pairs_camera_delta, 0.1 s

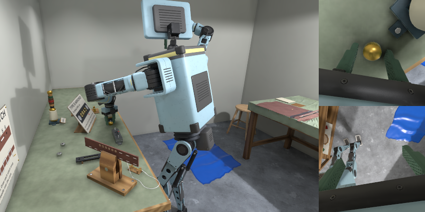R 83 -489 1668, -3 94 33, 54 -26 80, 110. L -359 119 1475, -2 94 33, 62 -25 74, 50. Base. Camera 625, 2 -94 -33

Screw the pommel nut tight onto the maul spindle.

R: position x=+0 y=+0 z=+0 | L: position x=+0 y=+4 z=+1 rotation rx=+0.0 ry=+0.0 rz=+0.0 | base forward=+0 left=+0 turn_left=+0.0
